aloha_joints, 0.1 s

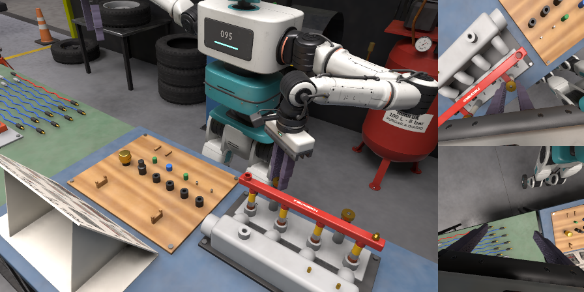R joints 163 75 -134 98 -70 115 -145, 349 -460 308, 0 0 -100, 26 97 0, 128. L joints 81 83 -74 122 92 -96 -165, 353 375 117, 0 0 -100, -40 -92 0, 27. Torso joints 391. Base. Camera 897 636 651, -61 -53 -60, -67 74 4
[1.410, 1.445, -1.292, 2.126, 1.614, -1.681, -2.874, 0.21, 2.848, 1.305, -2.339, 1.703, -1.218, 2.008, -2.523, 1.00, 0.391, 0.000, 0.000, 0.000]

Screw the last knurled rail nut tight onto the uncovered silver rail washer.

[1.409, 1.445, -1.293, 2.127, 1.612, -1.679, -2.870, 0.30, 2.849, 1.306, -2.339, 1.703, -1.218, 2.009, -2.523, 1.00, 0.390, 0.000, 0.000, 0.000]
